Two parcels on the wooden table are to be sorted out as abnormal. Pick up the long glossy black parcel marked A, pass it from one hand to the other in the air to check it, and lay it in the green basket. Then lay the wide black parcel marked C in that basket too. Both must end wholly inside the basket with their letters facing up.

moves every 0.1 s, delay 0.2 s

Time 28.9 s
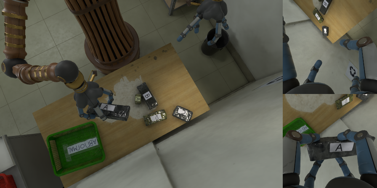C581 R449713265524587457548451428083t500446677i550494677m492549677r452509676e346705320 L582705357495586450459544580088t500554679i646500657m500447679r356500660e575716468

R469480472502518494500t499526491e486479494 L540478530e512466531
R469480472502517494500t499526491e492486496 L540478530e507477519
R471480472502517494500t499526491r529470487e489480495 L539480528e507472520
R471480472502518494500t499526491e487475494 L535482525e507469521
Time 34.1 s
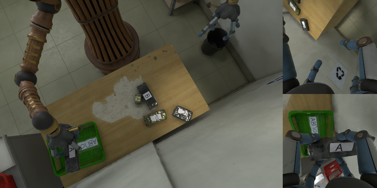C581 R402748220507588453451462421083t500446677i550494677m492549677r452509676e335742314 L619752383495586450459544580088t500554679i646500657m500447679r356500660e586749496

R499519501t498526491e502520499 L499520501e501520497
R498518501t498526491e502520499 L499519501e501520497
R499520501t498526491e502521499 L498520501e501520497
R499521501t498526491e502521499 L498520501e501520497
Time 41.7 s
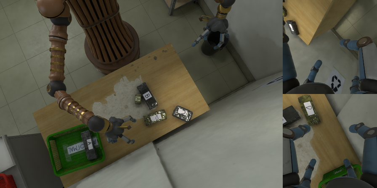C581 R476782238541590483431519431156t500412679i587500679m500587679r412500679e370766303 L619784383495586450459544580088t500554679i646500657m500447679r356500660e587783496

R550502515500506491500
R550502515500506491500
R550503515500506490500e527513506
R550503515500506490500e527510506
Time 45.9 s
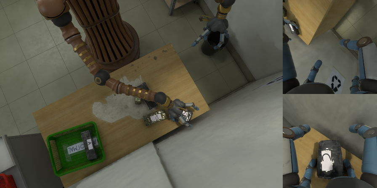C581 R580816262571562465430556456156t500412679i587500679m500587679r412500679e433787325 L619784383495586450459544580088t500554679i646500657m500447679r356500660e587783496

R499499501t500505500i497500500m500497500r503500500
Rt500511500i491500500m500491500r508500500
Rt500513500i488500500m500488500r512500500
Ri488500500m500488500r512500500
Ri488500500m500488500r512500500
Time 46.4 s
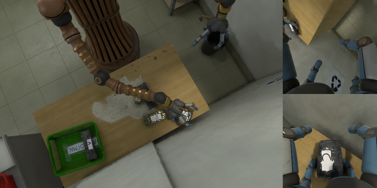C581 R579817262571562465430556456143t500420679i582500679m500582679r417500679e433787325 L619784383494586450459544580088t500554679i646500657m500447679r356500660e587783496

Rt500502500i488500500m500488500r512500500
Rt500504500i488500500m500501500r499500500
Rt500507500i495500500r498501500
Rt500511500i496500500
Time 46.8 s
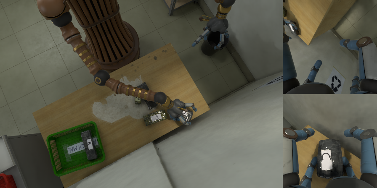C581 R579817262571562465430556456126t500426679i568500679m501572679r428498679e433787325 L619784383494586450459544580088t500554679i646500657m500447679r356500660e587783496

Rt500502500i496500500m499493500r507501500
Rt500508499i482500497m499478498r522501498
Rt500517496i468500491m499463493r537501493
Rt500525493i463500486m498455488r544502488
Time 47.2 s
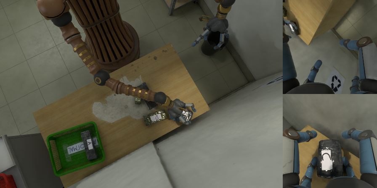C581 R579817262571562465430556456119t500434679i561500679m501573679r427499679e433787325 L619784383495586450459544580088t500554679i646500657m500447679r356500660e587783496

Rt500516496i478500492m494464491r536506491
Rt500488504i527500508m492501502r499512502
Rm487506503r495517503
Rt500485504m485506502r495518502
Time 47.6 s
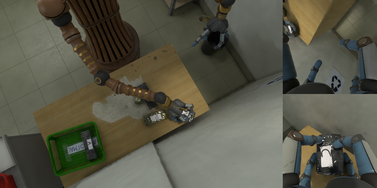C581 R579817262571562465430556456080t500456674i527500668m515556676r443485676e433787325 L619784383495586450459544580088t500554679i646500657m500447679r356500660e587783496

Rm488499500r502510500
Rm489495499r506510499
Rm488491499r509509499
Rm488489499r511509499
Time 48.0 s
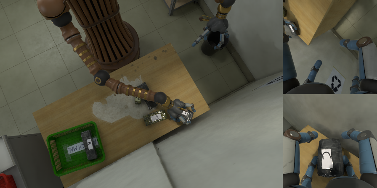C581 R579817262571561465430556456112t500439679i561500679m504570680r430498680e433787325 L619784383495586450459544580088t500554679i646500657m500447679r356500660e587783496

Rm489486498r513508498
Rm489484498r516508498
Rm490482498r517508498
R498498500m489480497r519508497
R497494500m489479497r521509497
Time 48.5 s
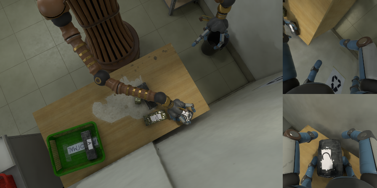C581 R579817262571561465430556456114t500439679i561500679m501572680r429499680e433787325 L619784383495586450459544580088t500554679i646500657m500447679r356500660e587783496

R496487500m489478496r522510496
R494477500m489476496r524511496
R491469498500501500500m489475495r525511495
R485467496m488474495r526512495
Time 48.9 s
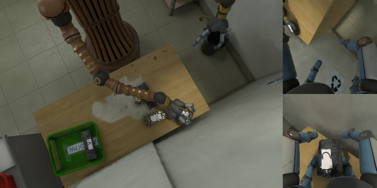C581 R579813262571561465430556456112t500439679i561500679m501570679r430498679e432787325 L619784383494586450459544580088t500554679i646500657m500447679r356500660e587783496

R477469494m488473495r527513495e486491488
R466475490500502500500m487472494r528514494e476497485
R457482487m486471494r529515494e470505486
R451488485501502500500m485470493r529515493e466510488
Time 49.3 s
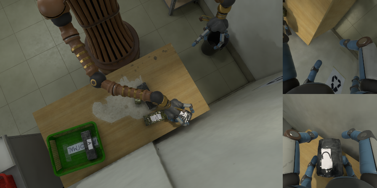C581 R571800260570561464429556457110t500439679i562500679m503568679r432496679e427784321 L619784383494586450459544580088t500554679i646500657m500447679r356500660e587783496

R448491484501503500500m484470493r530516493e464511489
R448492484500503500500m483469493r531517493e463511490
R448492484500503501500m483468492r532518492e464509492
R447493484501503501500m482467492r533518492e465509494
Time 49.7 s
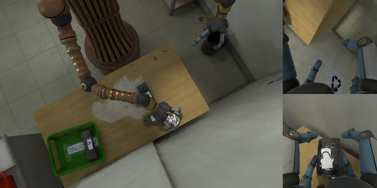C581 R550795253569561461427556460109t500439679i562500679m504567679r433496679e411788315 L619784383494586450459544580088t500554679i646500657m500447679r356500660e587783496

R447492484501503500500m481466491r534519491e465508495
R447492484501503500500m481465491r535520491e465507496
R448492484500503500500m480465490r536521490e467507498
R448492484500503501500m479464490e468506499
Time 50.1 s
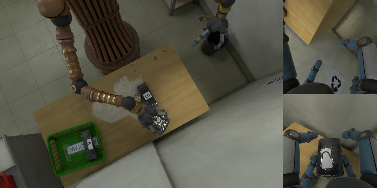C581 R527792246567561457426556464109t500439679i562500679m504567679r433496679e394793312 L619784383494586450459544580088t500554679i646500657m500447679r356500660e587783496

R447492484501503501500m478463489r537522489e468504500
R447492484501503500500m478462489r538522489e468504501
R447493484500503500500m477461488r539523488e468503501
R447493484500503500500r540524488e470503502
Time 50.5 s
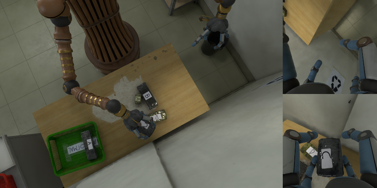C581 R504789240564561454424556467109t500439679i562500679m504567679r433496679e379796312 L619784383494586450459544580088t500554679i646500657m500447679r356500660e587783496

R447492484501503500500m476460487r541524487e471502503
R447492484501503501500m476459486r542525486e472501503
R448492484500503501500m475458486r542526486e473500503
R448492484500503500500m474457485r543526485e474500504
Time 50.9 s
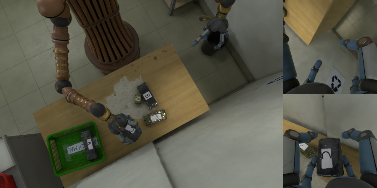C581 R481785233562561451422556471109t500439679i562500679m504567679r433496679e364798314 L619784383494586450459544580088t500554679i646500657m500447679r356500660e587783496

R448491484501503500500m474456485r544527485e474499505
R448492484500503500500m473455484r545527484e474499506
R448494484500503500500m473455483r546528483e476499506
R447497484500504500500m472454483r546529483e477500507
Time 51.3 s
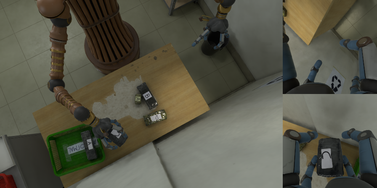C581 R459782226560561449421556475109t500438679i562500679m504567679r433496679e352798316 L619784383494586450459544580088t500554679i646500657m500447679r356500660e587783496

R447498484500504500500r547529483e478500507
R447499484500503500500m471453482r547530482e479501508
R447500484501503500500m470453482r547531482e480500508
R447501484501503500500m469453482e481499507
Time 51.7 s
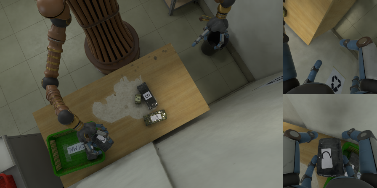C581 R436781219557561445420556478109t500439679i562500679m504567679r434496679e340799320 L619784383494586450459544580088t500554679i646500657m500447679r356500660e587783496

R448501484500503501500r546532482e481498507
R448500485500503501500m468453482e482497507
R447500485500504500500e483496507
R448500485500504500500e484496507
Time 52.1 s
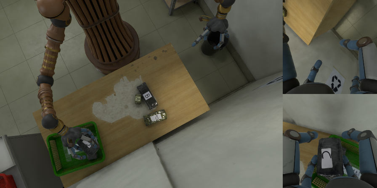C581 R413782212555562443419556482109t500439679i562500679m504567679r434495679e331799324 L619784383495586450459544580088t500554679i646500657m500447679r356500660e587783496

R449500484500503500500r546532482e486495505
R452500485500503500500e487494504
R457500488500503500500e489494503
R468500492e493495502
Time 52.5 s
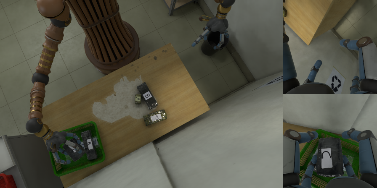C581 R390783205552561441418556486108t500439679i562500679m504566679r434494679e324798328 L619784383495586450459544580088t500554679i646500657m500447679r356500660e587783496

R479500495500502501500
R489499497
hold
hold
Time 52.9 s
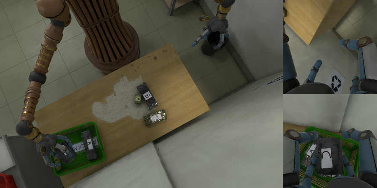C581 R377783201550562440418556488108t500439679i562500679m504566679r434494679e320796329 L619784383495586450459544580088t500554679i646500657m500447679r356500660e587783496

hold
hold
R500502501
R500506501
R501513500
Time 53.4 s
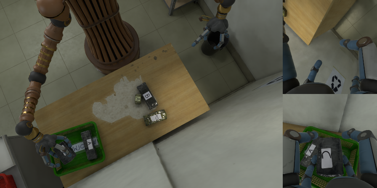C581 R377783201550562439418556489108t500439679i562500679m504566679r434494679e319795329 L619784383495586450459544580088t500554679i646500657m500447679r356500660e587783496

R501519499
R501527499
R500531500499500499500e503517508
R500535500e503519510
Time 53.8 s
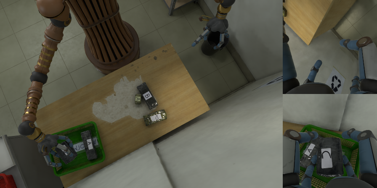C581 R378789201550562440418555489108t500439679i562500679m504566679r435494679e321799330 L619784383495586450459544580088t500554679i646500657m500447679r356500660e587783496

R499535501e505518509
R500532501e506516508
R500527501e505513506
R500521502
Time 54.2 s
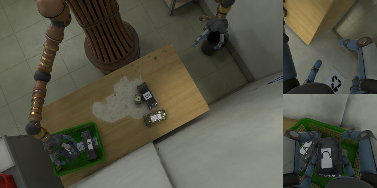C581 R378804200551561439418556488108t500439679i562500679m504566679r435494679e322807335 L619784383495586450459544580088t500554679i646500657m500447679r356500660e587783496

R499514501
R499508501m468454481
R499504501t500496500i504500500m468457483r543533483
R500501501t500491500i509500500m467462485r537533486
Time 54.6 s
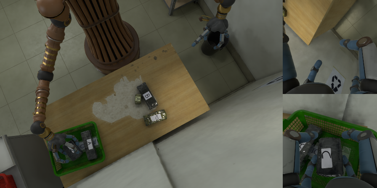C581 R378814200551561439418556488108t500439679i562500679m504566679r435494679e324812337 L619784383495586450459544580088t500554679i646500657m500447679r356500660e587783496

Rt500486500i514500500m466468487r531534488
Rt500483500i517500500m466475490r524535491
Rt500482500i518500500m465483493r516536494
Rt500487500i514500500m468485495r513535495
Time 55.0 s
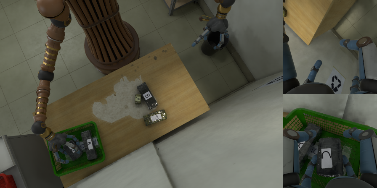C581 R378816200551561439418556488118t500430679i569500679m503567679r434495679e324813338 L619784383495586450459544580088t500554679i646500657m500447679r356500660e587783496

Rm472486496r514532495
Ri504500499m473486495r514528495
Rm474487495r513527495
Rm475488496r512526496
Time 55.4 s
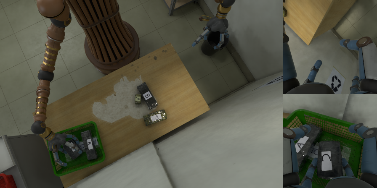C581 R378814200551561439418556488145t500412679i587500680m494577679r423505680e324813338 L619784383495586450459544580088t500554679i646500657m500447679r356500660e587783496

Rm479489497r511525496
Rm481490498r510524497
Rm483491498r508522497
Rm484492498r507520497
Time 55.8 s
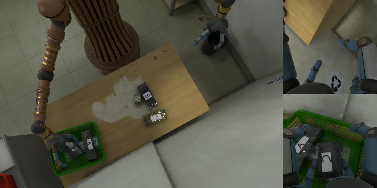C581 R378814200550561439418556488149t500412679i589500679m491581679r420509679e324812337 L619784383495586450459544580088t500554679i646500657m500447679r356500660e587783496

Rm485493499r506518498
Rm486494499r504517498
Rm488496499r503515498
Rm490496499r503513498
Rm491497500r502511499
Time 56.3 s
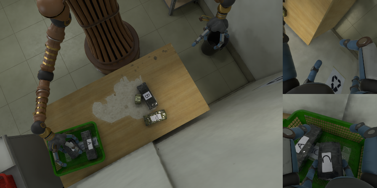C581 R378814200550561439418556488151t500412679i589500679m490582679r417511679e324812337 L619784383495586450459544580088t500554679i646500657m500447679r356500660e587783496

Rm493498500r502509499
R498504501m494499500r502507500
Rm496499500r502505500
Rm498500500r501503500
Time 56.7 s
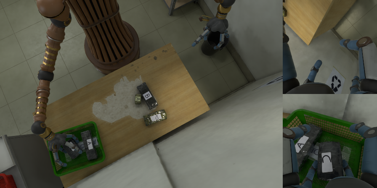C581 R378815200550561439418556489153t500412679i589500679m490584679r415513679e324813337 L619784383495586450459544580088t500554679i646500657m500447679r356500660e587783496

Rm499501500r501501500
Rm501501499r501500500
Rm502502499r500498500
Rm503502499r499497500
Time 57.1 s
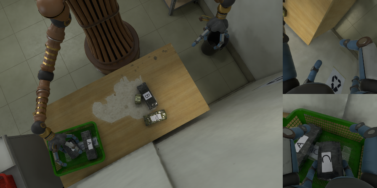C581 R378815200550561439418556489154t500412679i589500679m490585679r414512679e324813338 L619784383495586450459544580088t500554679i646500657m500447679r356500660e587783496

Rm505502500r498496500
R500495500m507502500r498496500
R500489501m507502500r498492500
R500480501r498492500
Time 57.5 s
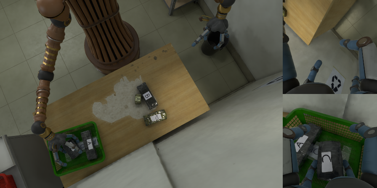C581 R378815200550561439418556488156t500412679i589500679m494587679r414508679e324813338 L619784383495586450459544580088t500554679i646500657m500447679r356500660e587783496

R500472501
R500464501e494480488
R499460501e493477488
R499459503e495477488
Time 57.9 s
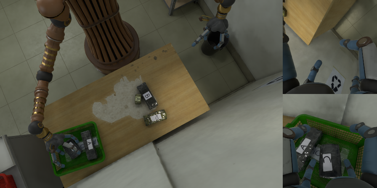C581 R378806200550561439418556488158t500412679i589500679m500589679r412500679e323810336 L619784383495586450459544580088t500554679i646500657m500447679r356500660e587783496

R501460507500499500500
R502464516
R504469527
R505473538e489502508
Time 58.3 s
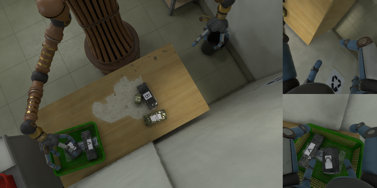C581 R378788203551561439418556488158t500412679i589500679m500589679r412500679e320801331 L619784383495586450459544580088t500554679i646500657m500447679r356500660e587783496

R505476545e487505512
R506478549e489507512
R506479549e491506511
R506481545e492503509
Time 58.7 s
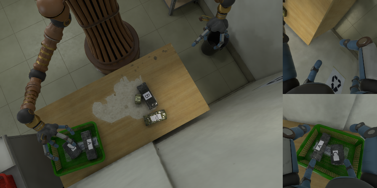C581 R381777220550561438418556488158t500412679i589500679m500589679r412500679e316801335 L619784383495586450459544580088t500554679i646500657m500447679r356500660e587783496

R505484539
R503489528
R502493517
R501497507
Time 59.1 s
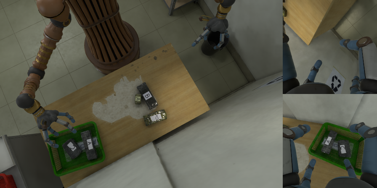C581 R384769238550561438418556488158t500412679i589500679m500589679r412500679e312804340 L619784383495586450459544580088t500554679i646500657m500447679r356500660e587783496

R500499502
hold
R499499501
hold
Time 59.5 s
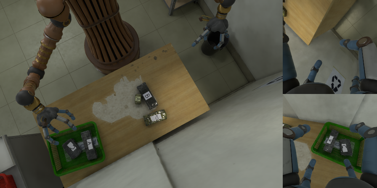C581 R384768240551561439418556488158t500412679i589500679m500589679r412500679e311804340 L619784383495586450459544580088t500554679i646500657m500447679r356500660e587783496

hold
R500500501
hold
hold
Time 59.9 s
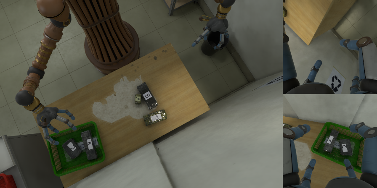C581 R384768240551561439418556488158t500412679i589500679m500589679r412500679e311804340 L619784383495586450459544580088t500554679i646500657m500447679r356500660e587783496

hold
hold
hold
hold
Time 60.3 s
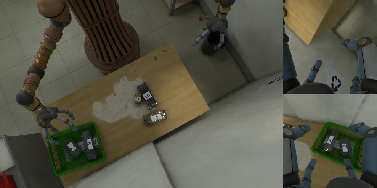C581 R384768241551561439418556488158t500412679i589500679m500589679r412500679e311804340 L619784383495586450459544580088t500554679i646500657m500447679r356500660e587783496

done
